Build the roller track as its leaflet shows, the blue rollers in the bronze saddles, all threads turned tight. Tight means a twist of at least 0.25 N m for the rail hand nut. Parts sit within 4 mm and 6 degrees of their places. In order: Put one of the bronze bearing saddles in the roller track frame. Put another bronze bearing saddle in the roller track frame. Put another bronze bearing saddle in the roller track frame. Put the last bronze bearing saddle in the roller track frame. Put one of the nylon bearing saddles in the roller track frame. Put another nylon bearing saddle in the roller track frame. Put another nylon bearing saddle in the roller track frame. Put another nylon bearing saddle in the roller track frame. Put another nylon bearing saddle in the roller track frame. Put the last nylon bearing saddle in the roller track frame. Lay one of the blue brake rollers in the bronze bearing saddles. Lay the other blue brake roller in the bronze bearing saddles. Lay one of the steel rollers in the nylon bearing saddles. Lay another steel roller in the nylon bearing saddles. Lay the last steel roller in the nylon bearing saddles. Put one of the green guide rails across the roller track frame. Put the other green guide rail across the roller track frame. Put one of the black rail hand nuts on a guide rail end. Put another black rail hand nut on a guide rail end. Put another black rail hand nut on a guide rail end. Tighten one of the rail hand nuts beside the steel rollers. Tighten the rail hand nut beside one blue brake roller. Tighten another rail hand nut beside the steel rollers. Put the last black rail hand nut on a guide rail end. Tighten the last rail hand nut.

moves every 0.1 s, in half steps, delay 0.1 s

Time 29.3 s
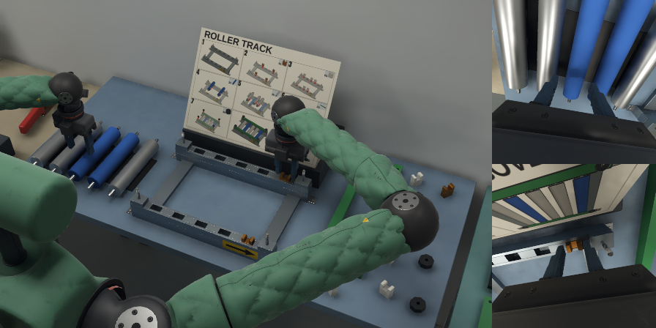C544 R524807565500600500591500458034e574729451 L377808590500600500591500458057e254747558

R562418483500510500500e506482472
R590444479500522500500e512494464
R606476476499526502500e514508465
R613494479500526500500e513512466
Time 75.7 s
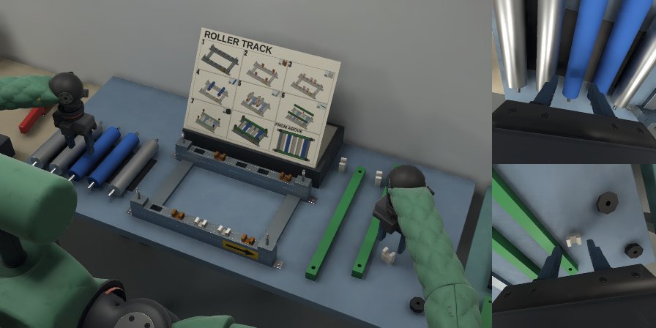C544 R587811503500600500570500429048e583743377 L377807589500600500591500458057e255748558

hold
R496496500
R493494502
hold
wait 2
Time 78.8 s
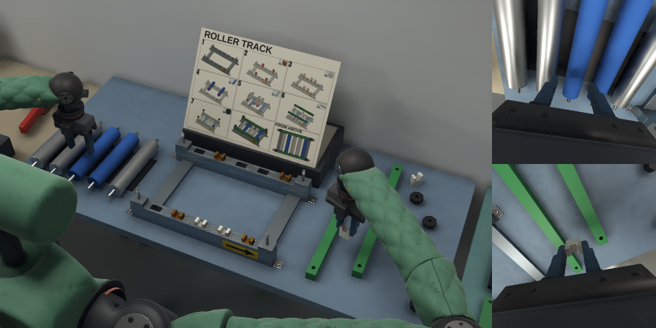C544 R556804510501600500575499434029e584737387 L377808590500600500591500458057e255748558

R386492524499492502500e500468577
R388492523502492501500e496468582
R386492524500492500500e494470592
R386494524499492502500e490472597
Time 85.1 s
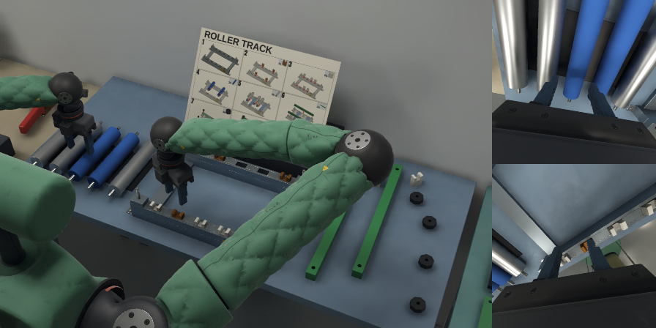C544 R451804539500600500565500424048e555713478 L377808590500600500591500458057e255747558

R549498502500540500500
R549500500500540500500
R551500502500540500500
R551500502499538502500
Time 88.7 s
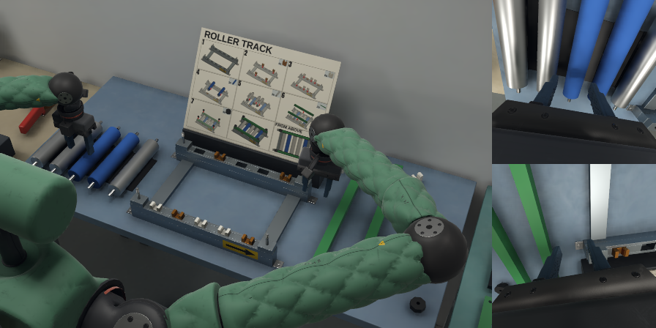C544 R544807546493600502406493534048e579721426 L377808589500600500591500458057e254748558

R537500514497538501500
R534500517497538501500e494498526
R533500519499540502500e493496529
R530498522499540502500
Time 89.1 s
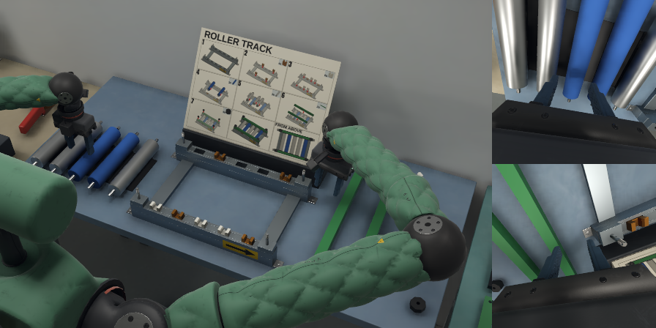C544 R551808550493600502420493560048e579721428 L377808590500600500591500458057e255748558

R527500523497540501500
R525500529497538501500
R523500530497538501500
R519500533497538501500
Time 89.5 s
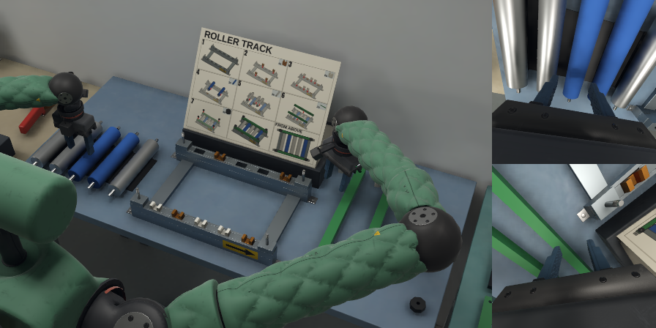C544 R557809556492600503441493580048e578720432 L377808590500600500591500458057e254748558

R517500534497538501500e491516546
R516500536497540501500e493526547
R515500538497540501500e489520550
R512500541497538501500
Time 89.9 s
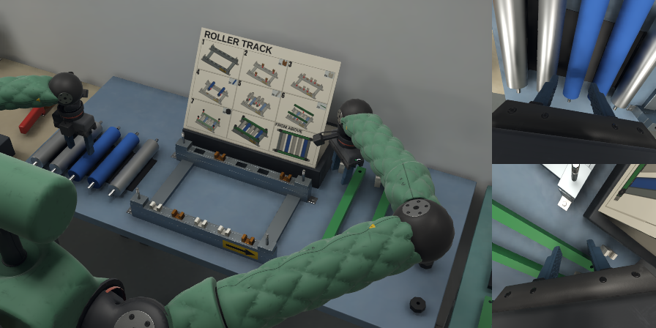C544 R561809564491600502467495594048e577722439 L377808590500600500591500458057e254748558

R511500545497538501500
R508500546497538501500
R511500545497538501500
R511500545497540501500
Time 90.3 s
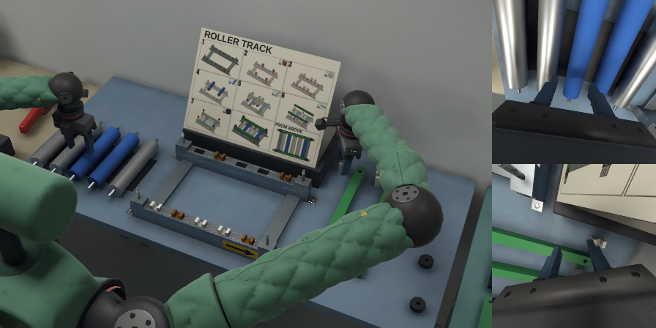C544 R563810574491600503494497600048e574723448 L377808590500600500591500458057e254748558

R511500545497540501500
R509500542497538501500
R508500540497534501500
R506498528499526502500
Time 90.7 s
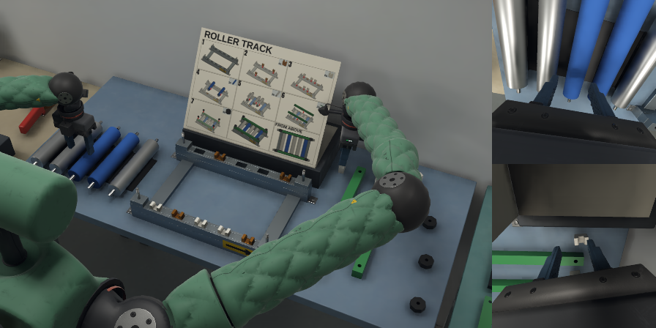C544 R566811584490599503523500597048e570723457 L377808590500600500591500458057e254748558

R503498514
hold
hold
hold
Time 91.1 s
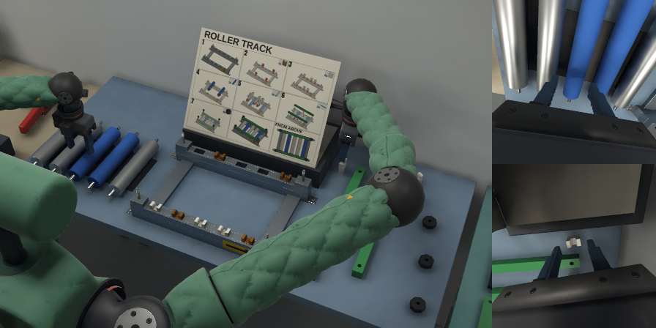C544 R566811587490599503531500595048e568724461 L377808590500600500591500458057e254748558

hold
hold
R499498497
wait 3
R500518494500504500500
R500536494500506500500
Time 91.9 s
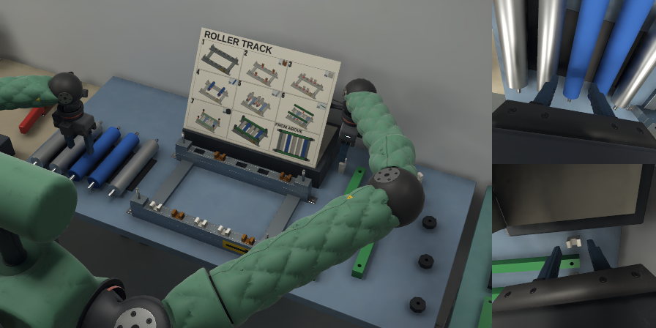C544 R566811587490599503530500595048e568724461 L377808590500600500591500458057e254748558

R502542494
R503530497e492520527
R501518496
R499508497501500498500
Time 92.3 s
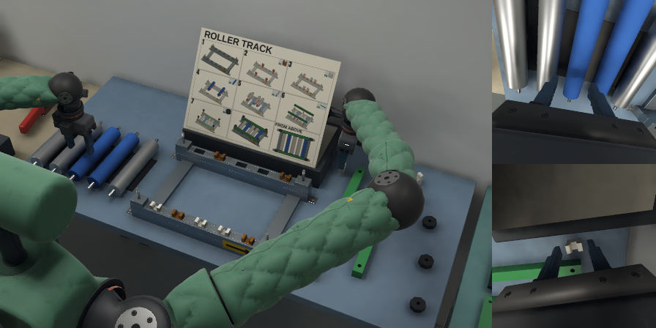C544 R566819586490599503533500594048e568727462 L377808590500600500591500458057e254748558

hold
hold
R501498498500500500460
R501498498500500500460
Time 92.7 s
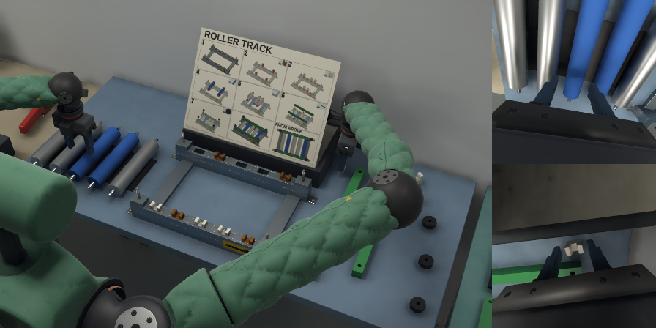C544 R566820586491600504533500594048e568727462 L377808590500600500591500458057e254748558

R501498498500500500460
R500496496500500500467
R500492496
R502470494
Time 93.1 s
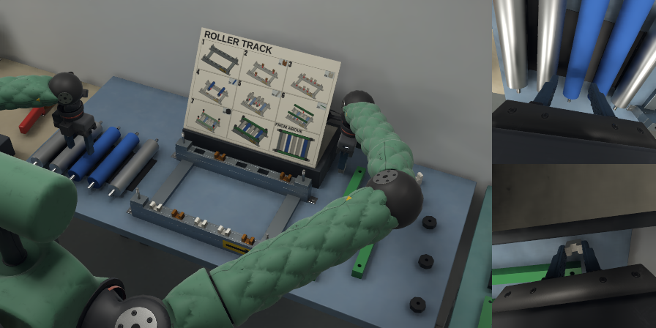C544 R566820586491600503533500594029e568727462 L377808590500600500591500458057e254748558

R504450491502498501500
R505448481502490501500
R508464473503480499500
R512478470503470497500
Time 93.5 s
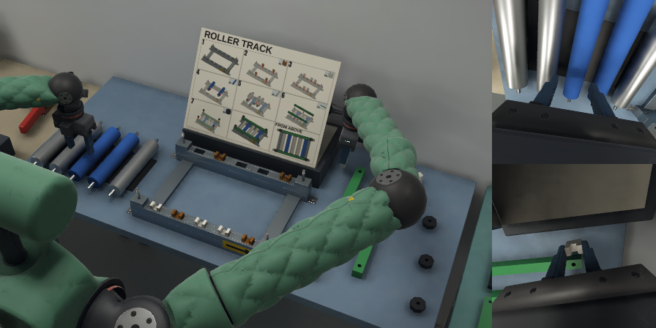C544 R566813585490599504530499595029e569724459 L377808590500600500591500458057e254748558

R510486469503464497500
R507492471503462499500
R503492471503462499500
R497494469503462497500
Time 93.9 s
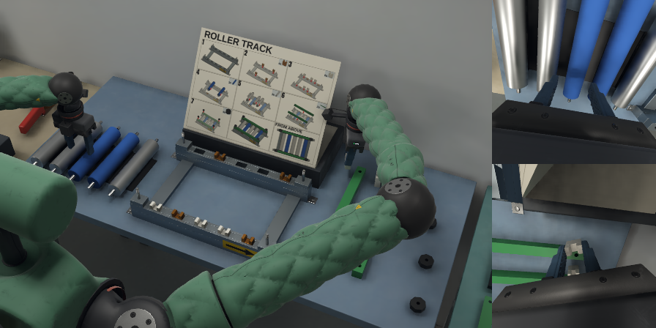C544 R568810579491600504506497600029e572723453 L377808590500600500591500458057e254748558

R491492467505462498500
R487492463503462497500e506502483
R484492457503462497500e508500479
R479490455503462497500e509504476
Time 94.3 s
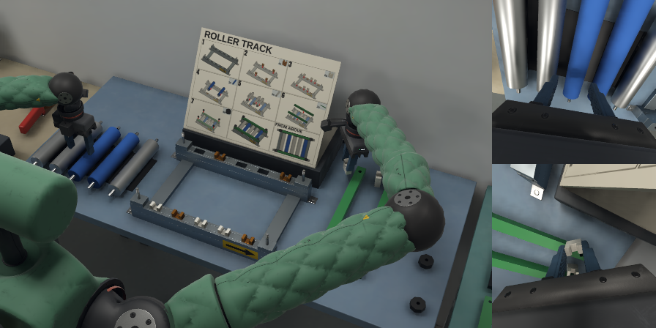C544 R567809572492600504478494597029e575724446 L377808590500600500591500458057e254748558

R477490453503462499500e510508474
R473492449503462499500e510504469
R470490445503462497500
R469490447503462497500
